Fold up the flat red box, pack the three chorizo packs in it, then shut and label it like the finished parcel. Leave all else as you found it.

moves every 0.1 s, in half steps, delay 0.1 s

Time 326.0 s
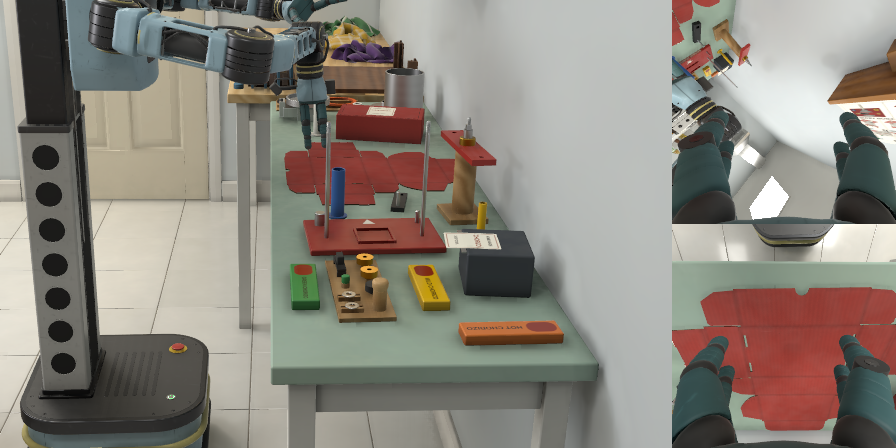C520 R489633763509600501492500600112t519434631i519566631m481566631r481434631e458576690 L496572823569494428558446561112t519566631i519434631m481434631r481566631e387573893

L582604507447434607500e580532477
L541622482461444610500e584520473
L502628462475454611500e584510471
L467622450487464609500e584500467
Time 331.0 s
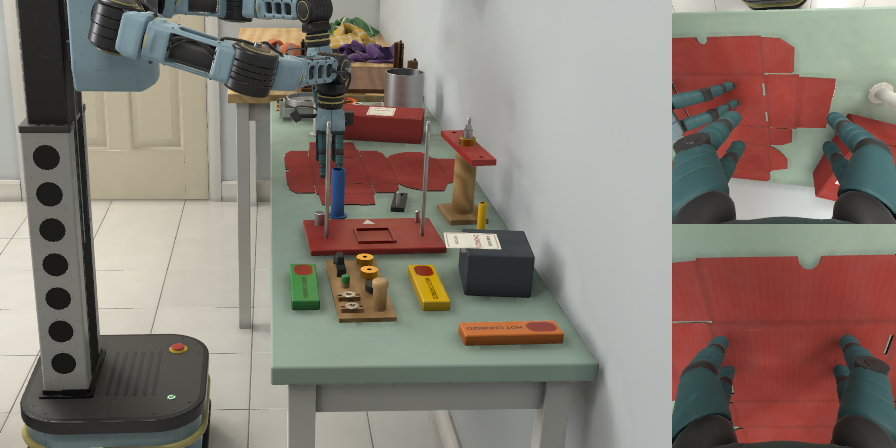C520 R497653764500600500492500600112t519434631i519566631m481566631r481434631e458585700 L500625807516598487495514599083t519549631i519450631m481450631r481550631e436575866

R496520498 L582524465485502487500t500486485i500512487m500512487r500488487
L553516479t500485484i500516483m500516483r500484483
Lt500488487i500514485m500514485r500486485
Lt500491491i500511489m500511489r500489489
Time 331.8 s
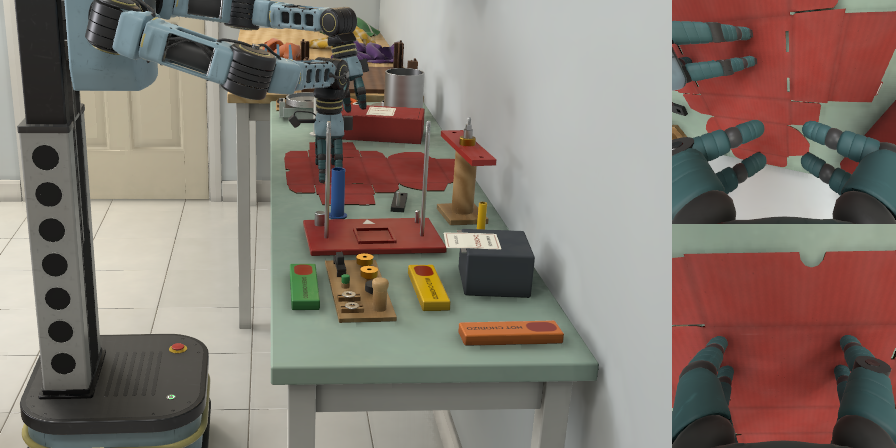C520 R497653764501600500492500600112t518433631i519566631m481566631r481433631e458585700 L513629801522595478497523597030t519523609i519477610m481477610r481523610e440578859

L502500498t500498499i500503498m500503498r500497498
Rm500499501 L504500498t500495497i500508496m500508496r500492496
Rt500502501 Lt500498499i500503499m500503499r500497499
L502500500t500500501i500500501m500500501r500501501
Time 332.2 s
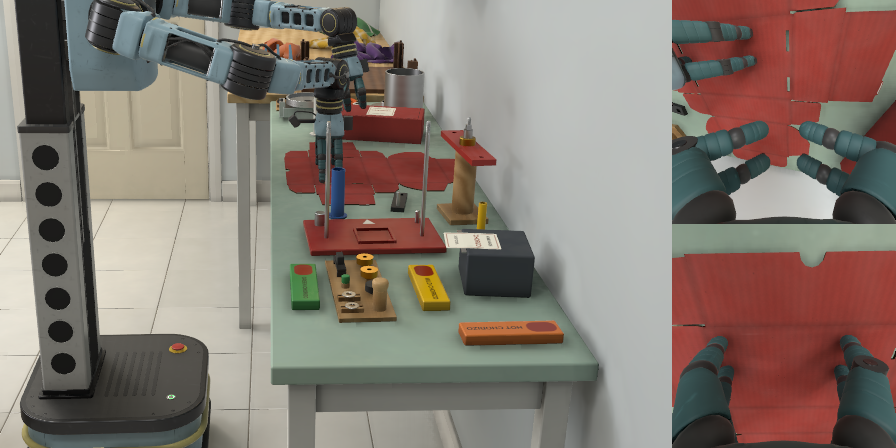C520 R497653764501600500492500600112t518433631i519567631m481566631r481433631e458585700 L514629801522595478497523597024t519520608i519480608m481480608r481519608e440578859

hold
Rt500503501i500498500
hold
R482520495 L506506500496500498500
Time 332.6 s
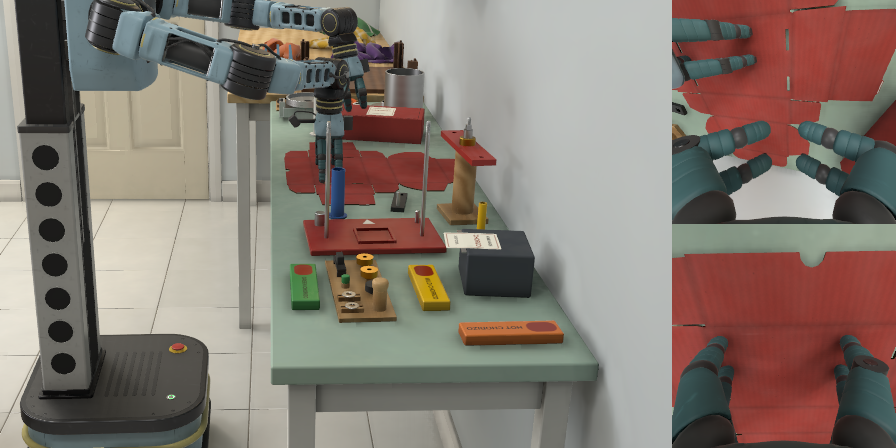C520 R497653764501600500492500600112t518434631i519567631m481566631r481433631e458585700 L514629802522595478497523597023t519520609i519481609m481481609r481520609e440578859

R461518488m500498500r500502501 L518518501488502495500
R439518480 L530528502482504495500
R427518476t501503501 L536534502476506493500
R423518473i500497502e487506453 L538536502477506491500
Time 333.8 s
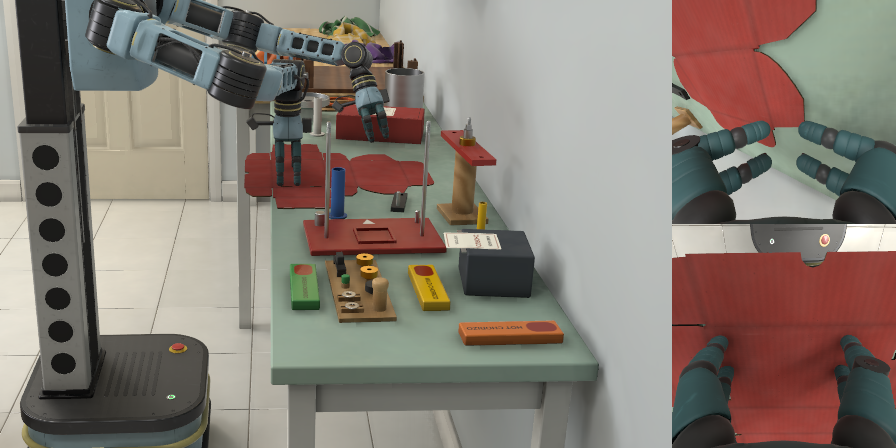C520 R474653757500600500491500600112t519434631i519567631m481566631r481433630e454586684 L529648804528583452507548588023t519520609i519480609m481480609r481520609e441590849

Ri500495502 L506518502
Rr500503502
Rt500503502m500496502
Ri500495502
hold
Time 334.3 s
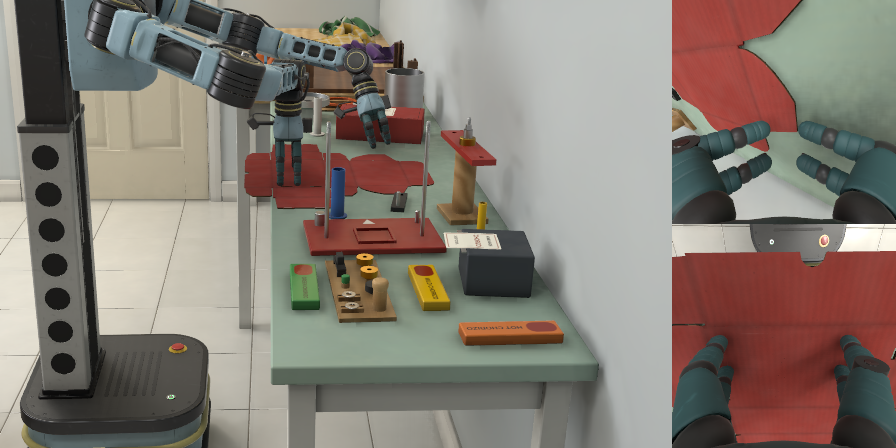C520 R474653757500600500491500600112t519433631i519566631m481566631r481433631e454586685 L530651804528583453507548588023t519520609i519480609m481480609r481520609e441591847

Rt499503501 L498508498
Ri500495502r500504502 L492522496
Rt499504501 L491528491
L495520486
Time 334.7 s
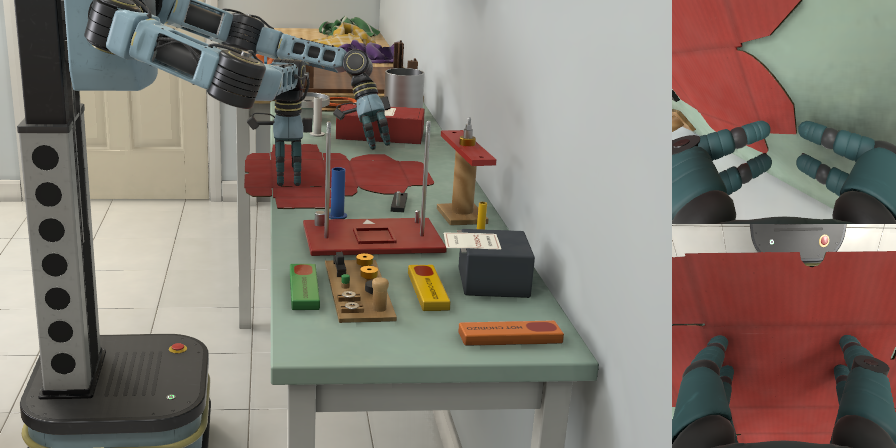C520 R474653757500600500491500600112t519433631i519566631m481566631r481433631e454586685 L529653804528584453507547588023t519520609i519480609m481480609r481520609e441592847

L499508482
Rm500496501r500505501 L501504478
L501502480496500500500
L501496486488502499500
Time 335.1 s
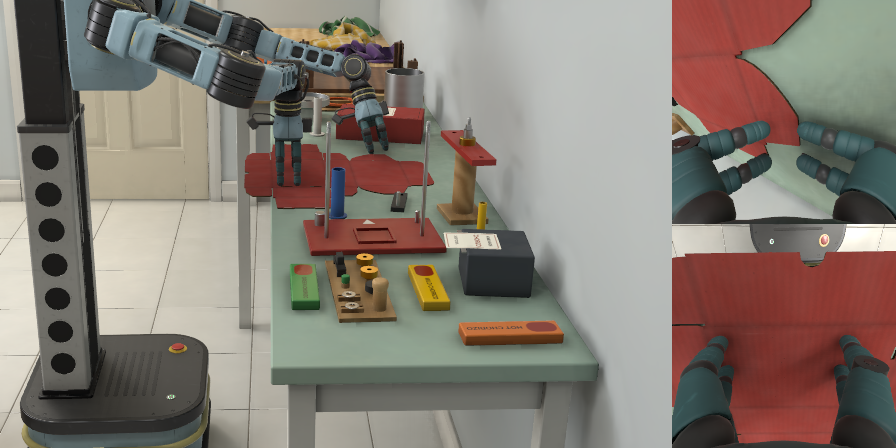C520 R474653757500600500491500600112t519434631i519566631m481566631r481433631e454586685 L529654802528584453507547588022t519519608i519480609m481480609r481520609e441593846

L498488492478506499500t500501501
L498480492468510498500
L499468484474508498500t500499500
L502452468494500500500e506484508
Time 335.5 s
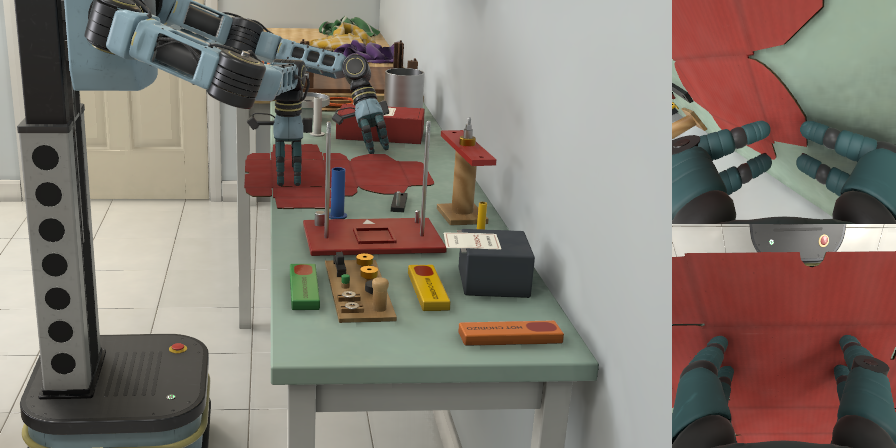C520 R474653757500600500492500600112t519433631i519566631m481566631r481433630e454586685 L528652800527578443510556582025t519522610i519480609m481480609r481520609e440594846

Rr500506502 L505448452510496501500t500497499e512470505
Rm500497501 L506452436516494501500
Rt499505501 L502462462514496501500
L498468506510498501500
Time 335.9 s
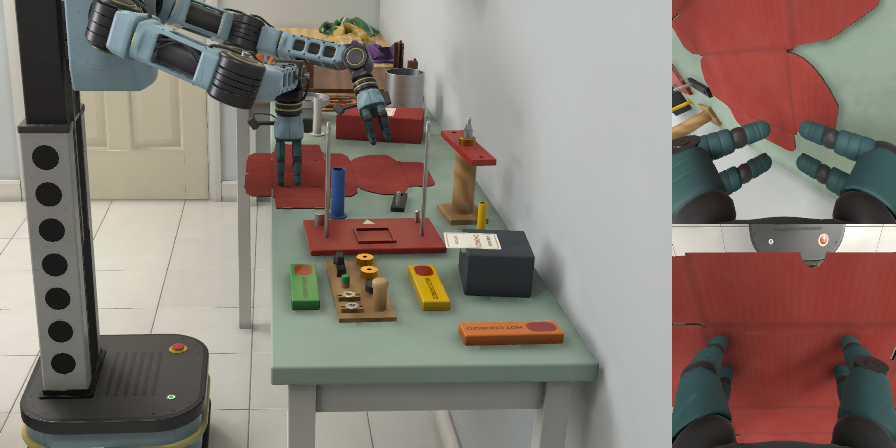C520 R475653757500600500492500600112t519434631i519566631m481566631r481434631e454586684 L529644793527578444509556582024t519520609i519480609m481480609r481520609e442590847

Rr500506503 L493494544508498502500
Rt499504502i500494502m500496502 L488534557510496503500
Ri500493502 L487566543512494505500
L489572521510490507500
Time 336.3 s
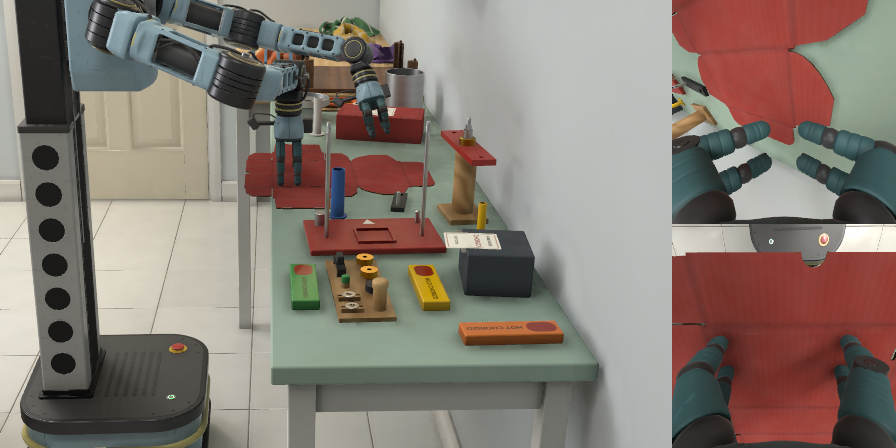C520 R475653757500600500492500600112t519434631i519566631m481566631r481433631e454586684 L528644799528582450506550586023t519520609i519480609m481480609r481520609e441590850

L493556492504486508500
L498528466498480508500
L500508460496482508500
L502498470
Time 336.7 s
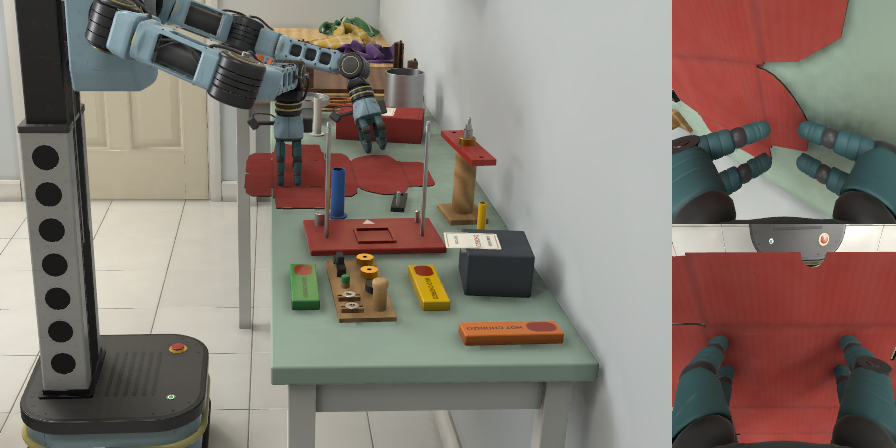C520 R475653757501600500492500600112t519434631i519566631m481566631r481433631e454586684 L527653798528585454498548588023t519520609i519480609m481480609r481520609e441592848

hold
hold
Rt498505502
hold
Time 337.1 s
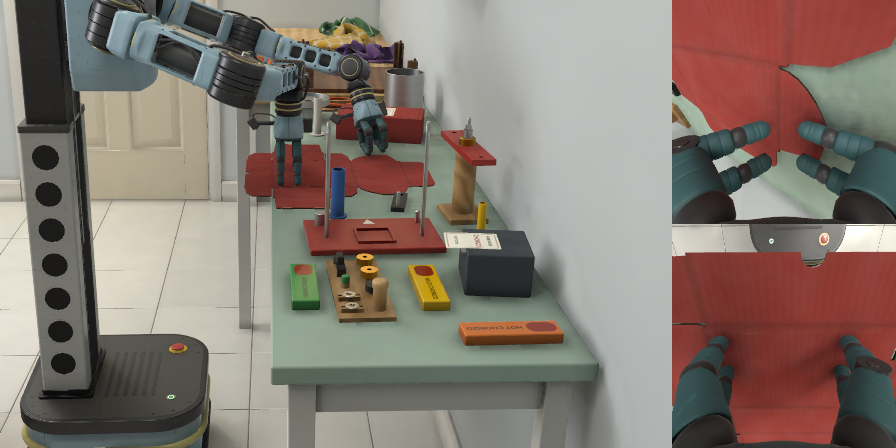C520 R475653757501600500492500600112t519434631i519566631m481566631r481434631e454586685 L527653795528584454493549587023t519520609i519480609m481480609r481520609e441592846

Rr500507502 L503494512500508496500
L514484537503520490500
L517490551505526488500
L513514545503520490500
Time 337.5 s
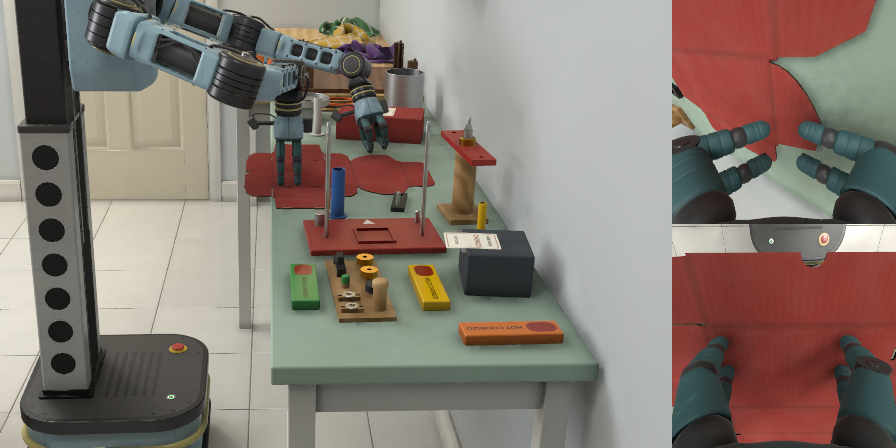C520 R475653757501600500493500600112t518434631i519566631m481566631r481434631e454586685 L528651798528584453501549587023t519520609i519480609m481480609r481520609e441592847

L507528522
Rt499505502 L502524500
Ri500493503 L503510486
L501504480t500501501
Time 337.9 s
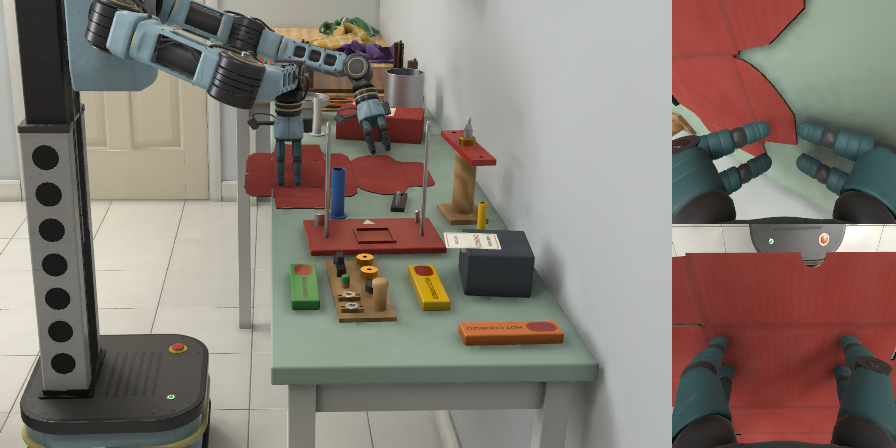C520 R475653757500600500493500600112t518434631i519566631m481566631r481434631e454586684 L530654802527583452508548587022t519519608i519480609m481480609r481520609e442592845

L501500480498500500500
L501496486490504499500t500502501
L499488490478506499500
Rt500505502 L498480492468508498500t500501501
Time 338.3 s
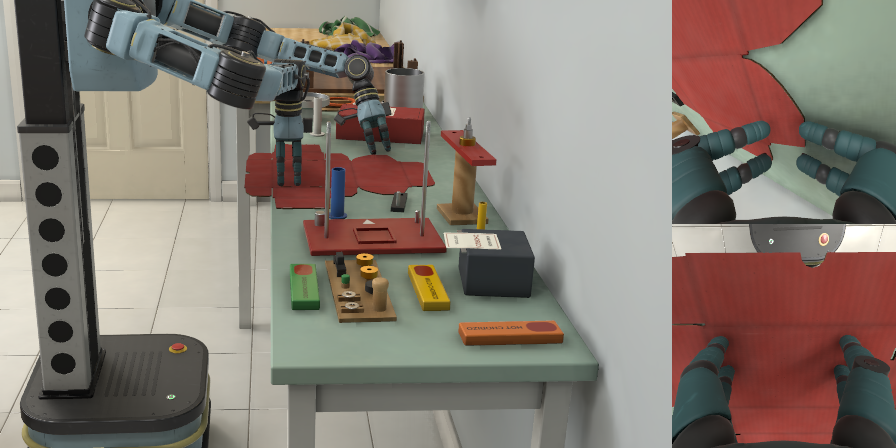C520 R475653757500600500493500600112t518434631i519566631m481566631r481434631e454586685 L530653800527582449509551586024t519521609i519480609m481480609r481520609e442592843

L501468484474506498500t500499501
L502454468494502500500e504482506
Rt499505502r500507503 L503448450510496501500t500496499
L502454434516494501500
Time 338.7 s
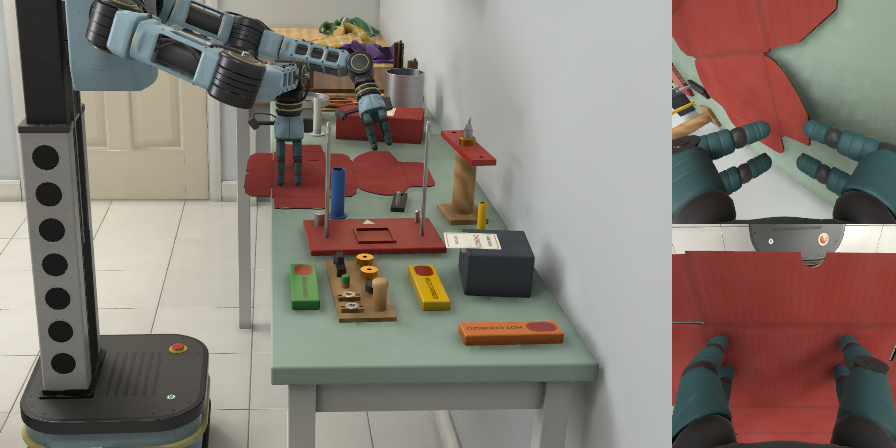C520 R475653757500600500493500600112t519433631i519565631m481565632r481434631e454586684 L530647797526576440512559580028t519524611i519480609m481480609r481520609e442592844

L499464452514496501500t500494498
L498468502t500498499
Ri500494502m500498501 L493492546508498502500
Ri500494502 L490534560510496503500t500501500
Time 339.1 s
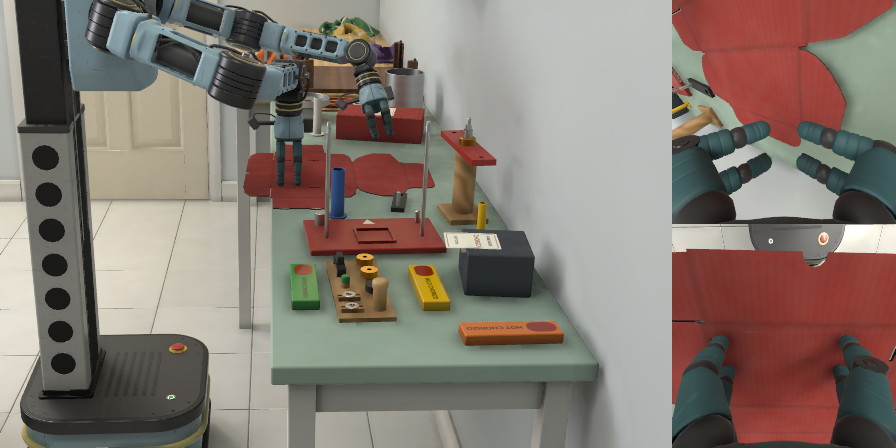C520 R475653757501600500493500600112t519434631i519566631m481565632r481435632e454586685 L530641792527580447510552585022t519519609i519480609m481480609r481520609e443588844

Rm500498501 L487564543512492505500
Rr500506502 L489570521510488507500
Rt498505502i500495502m500499500 L492552494506484508500
L498526466498482508500
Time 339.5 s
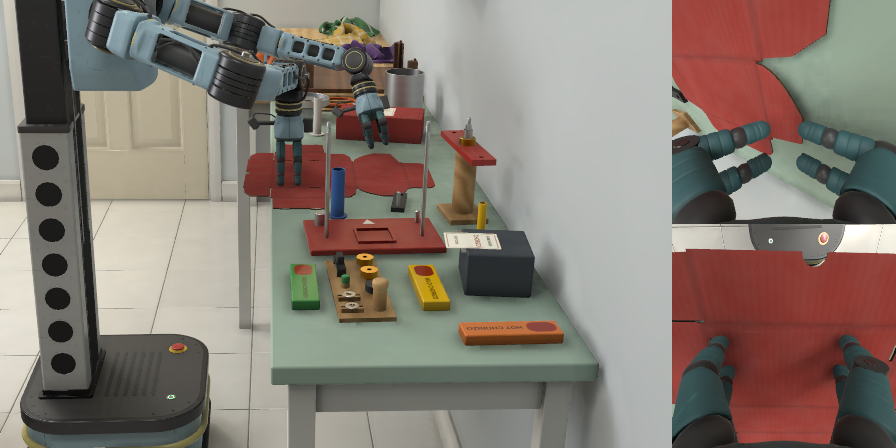C520 R475653757501600500493500600112t519434631i519566631m481565632r481435631e454586684 L528652799527584454502548588023t519520609i519480609m481480609r481520609e442591846

Rr500505502 L501508458496484508500
Rm500499500 L500500470496490504500
Rt499504501
hold
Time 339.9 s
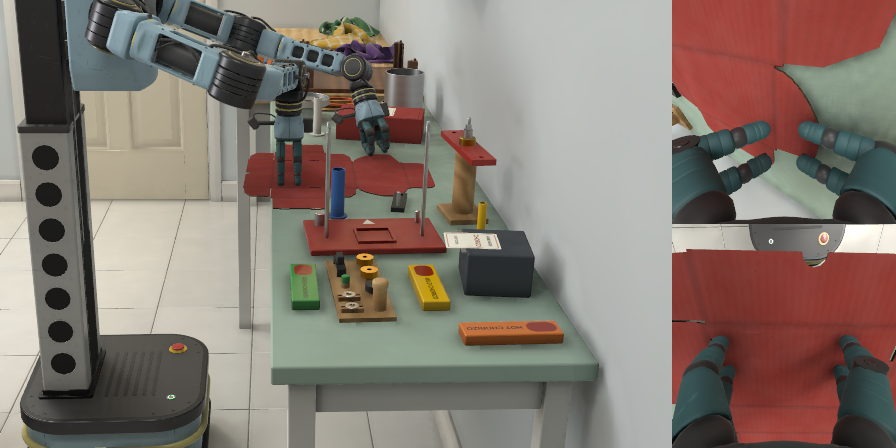C520 R475653757500600500493500600112t519434631i519566631m481565631r481435632e454586685 L528653793528584454494549587023t519520609i519480609m481480609r481520609e442592844

Rm500499501
Rm500500501r500505501
L505494512500508496500
L516484533503524490500
L519490543505528488500
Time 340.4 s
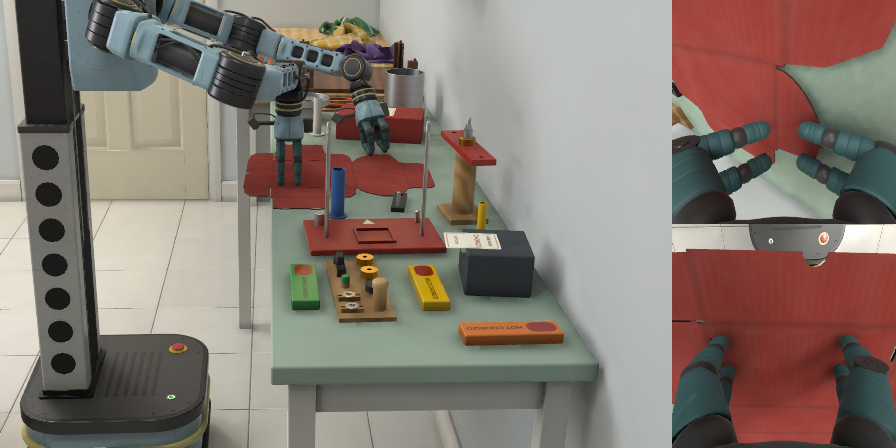C520 R475653757501600500493500600112t519434631i519566631m481566631r481435631e454586684 L529652795528584453498549587023t519520609i519480609m481480609r481520609e442591844

Rr500504502 L514514537502522492500
L507528518
Rr500504502 L502522498500504498500
Rr500504502 L501510484
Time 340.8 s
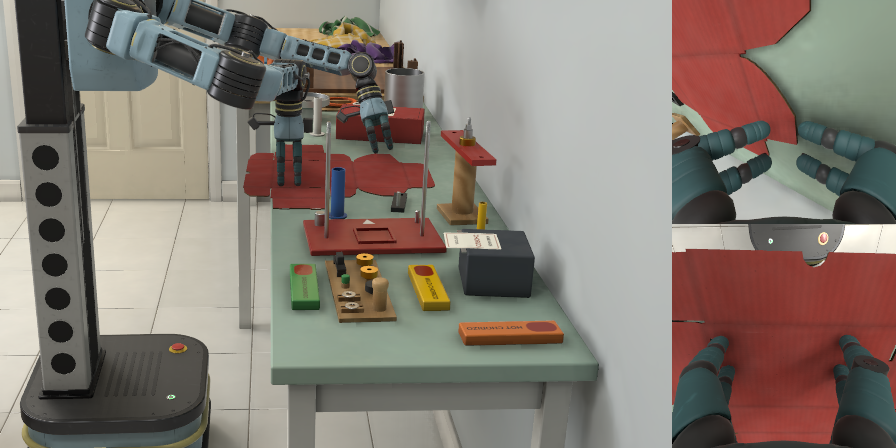C520 R475653757501600500493500600112t519434631i519566631m481566632r481434631e454586684 L531653800525583451510548587023t519520609i519480609m481480609r481520609e444591840

Rm500500499 L499504478
L499500480496500500500
L501496488490502499500
L499488490478506501500t500501502
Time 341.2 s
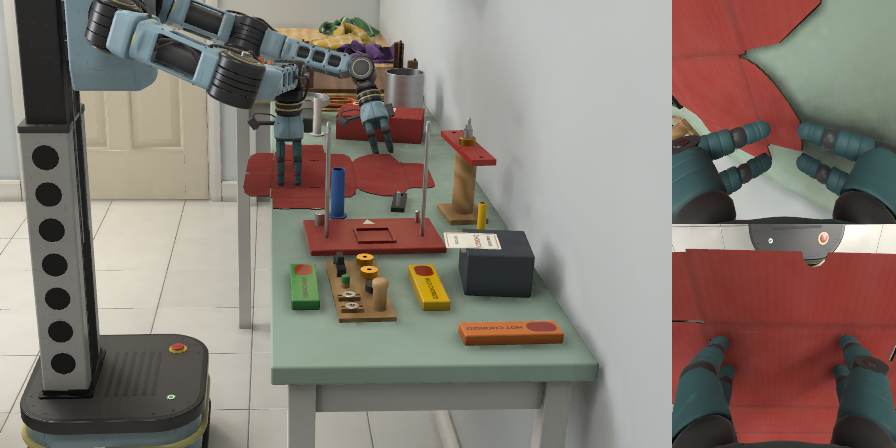C520 R475653757501600500493500600112t519434631i519566631m481565631r481434631e454586684 L531654798526583451511548587023t519519608i519480609m481480609r481520609e444591838

Rt499504502m500501500 L498480492468508500500
L499468482474506498500
Ri500495501 L500454468494500500500
Rm500501500 L501450450512496499500e505482520
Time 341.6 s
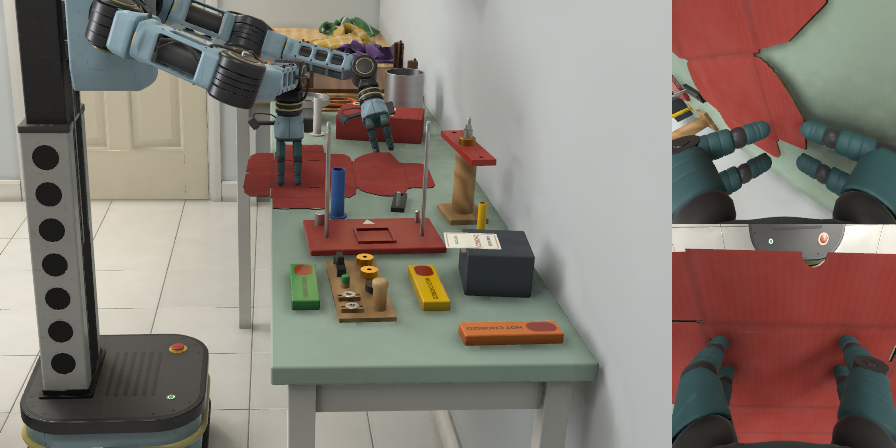C520 R475653757500600500493500600112t519434631i519566631m481565631r481434631e454586684 L531651797524575438514560579025t519522610i519480609m481480609r481520609e444591837

L500456436516496501500t500497500
L499466454512496501500
Ri500496502m500501500 L496474496508496500500t500497500
L494498536508496500500
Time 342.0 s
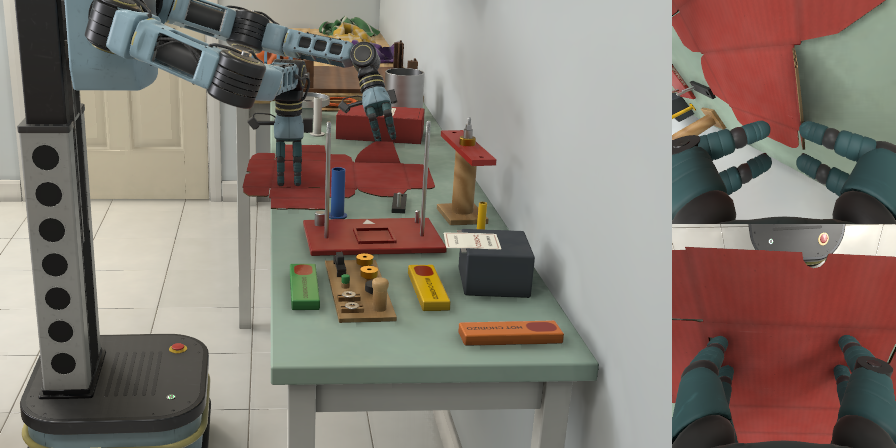C520 R475653757500600500493500600112t518434631i519565631m481566631r481433631e454586685 L532642789525580445513553584023t519520609i519480609m481480609r481520609e445587840

Ri500496502 L491534556510496503500
Rt499504501r500505501 L487562545512494505500
L489570523510490507500t500501499
L492552494506484508500
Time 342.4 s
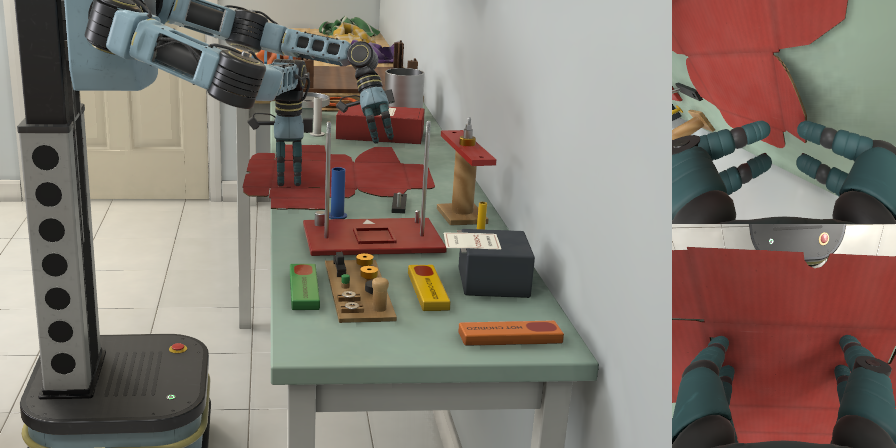C520 R475653757500600500493500600112t518434631i519566631m481567631r481434631e454586684 L530648797525583451510548587022t519519609i519480609m481480609r481520609e443590843

L496526466498480508500t500501500
Ri500495502 L499506458496482508500
Rr500505502 L500498472
hold
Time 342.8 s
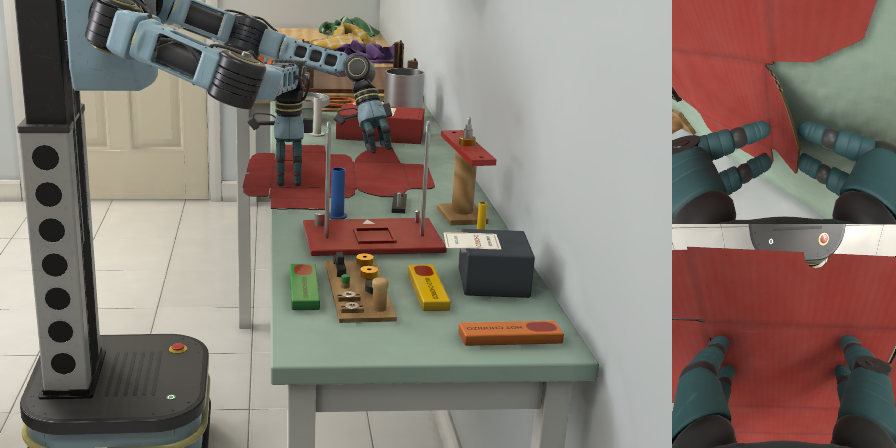C520 R475653757500600500493500600112t518434631i519566631m481567631r481434631e454586685 L529653792526584453498549587024t519520609i519480609m481480609r481520609e444591840

Rm500499500
Lr500499500
Rm500499501
Rm500499501 L502500496t500495500i500505500m500505500r500499500
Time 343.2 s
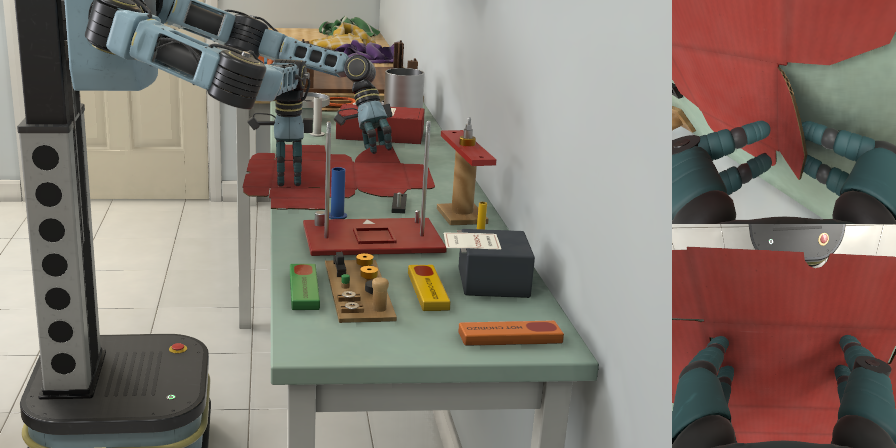C520 R475653757500600500493500600112t518434631i519566631m481567631r481434631e454586685 L529653791526584453497549587024t519520609i519480609m481480609r481521609e444591840

L505500490500504500500r500500499
Rt499503502i500495503r500505503 L505500488t500495500i500505500m500505500r500500499
Lt500499500i500505500m500505500
Rm500498501 Li500505500m500505500
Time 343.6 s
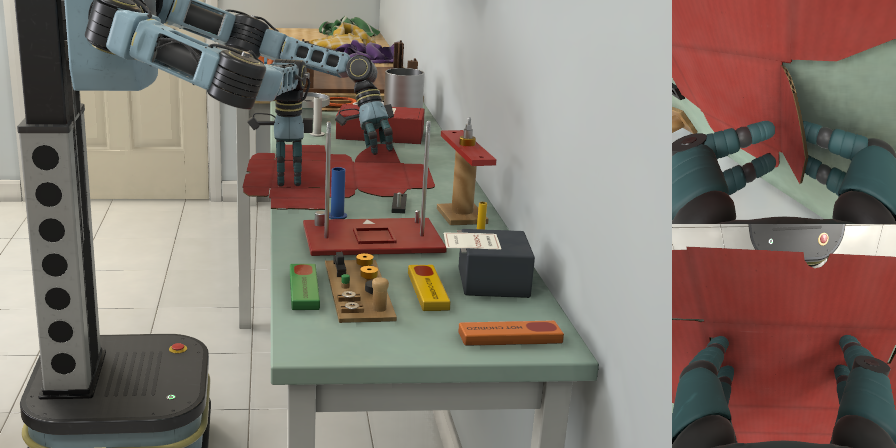C520 R475653757500600500493500600112t518434631i519566632m481566631r481434631e454586684 L530653790525584452499549587014t519516610i519486609m481486609r481520609e444590837

Rt500504501 Li500505500m500505500r500500501
Li500505500m500505500
Ri500496501r500506502 Li500505500m500505500
Rm500499500 Li500505500m500505500
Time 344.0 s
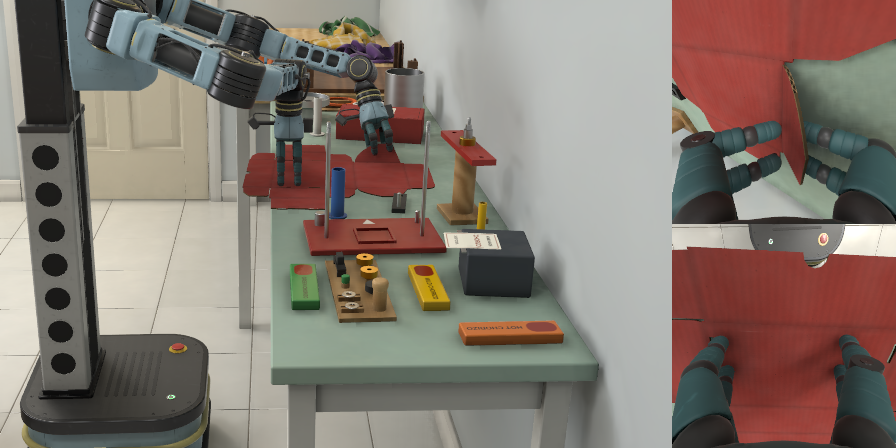C520 R475653757500600500493500600112t519434631i519566632m481566631r481433631e454586684 L530653790525584452499549587009t519516610i519491609m481491609r481521609e444590836

Li500501500m500501500r500499500
Lt500496497i500503497m500503497r500495497
Lt500493495i500506494m500506494r500490494
Rr500506501 Lt500492494i500508492m500508492r500488492
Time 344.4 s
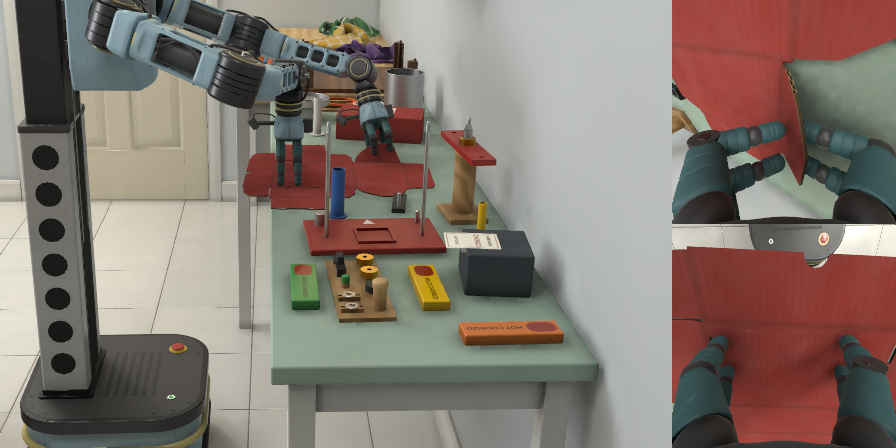C520 R475653757500600500493500600112t519434631i519566631m481566631r481434631e454586684 L530653790525584452499549587004t519515608i519494608m481494608r481518608e444590837

Rt499503501 Lt500495497i500506495m500506495r500492495
Ri500495501 L498490502501500488500t500495498i500507496m500505497r500494497
Rm500498501r500506502 L492470504502500468500m500505498r500495498
L486452503501500452500e461506616
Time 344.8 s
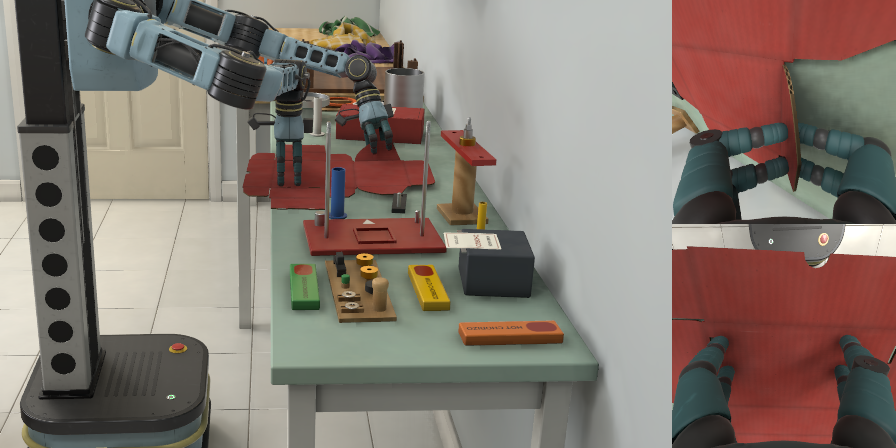C520 R475653757500600500493500600112t519434631i519566631m481567631r481434631e454586685 L530652790528584453500549587000t519511606i519496606m481498605r481513606e444591838

L478442503500500440500
L464434502501502424500i500507495m500505496
Ri500495502 L448424497499504410500r500494496e412540601
Rm500497501 L428418494498506398500e379592573
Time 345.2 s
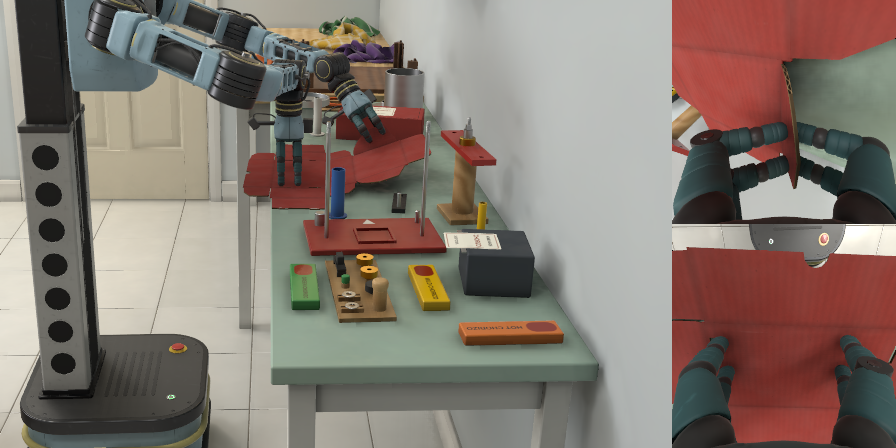C520 R475653757500600500493500600112t518434631i519566630m481567631r481434631e454586685 L527642790559567455518543588000t519511607i519496606m481498606r481513607e436592858

Rt500503502r500506503 L414418491496504394500
L402428492497502392500
Rr500506503 L394440494497502392500
L402460500500500406500
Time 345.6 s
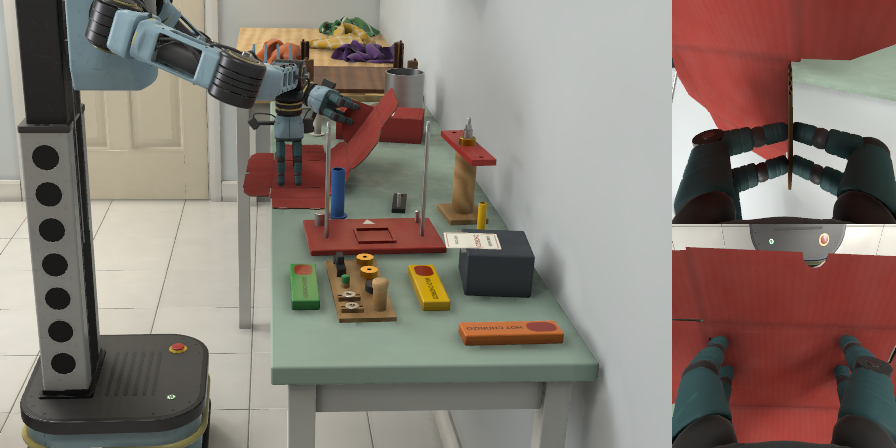C520 R475653757500600500492500600112t519433631i519566631m481566631r481433631e454586685 L511625788587512452545521587000t519511606i519497606m481498606r481513606e404618864

Ri500496502 L462488504500496468500m500506494r500495497
L532514504500496534500e564454540
L580532503499498582500e661380584
L592552508502498602500e679350561
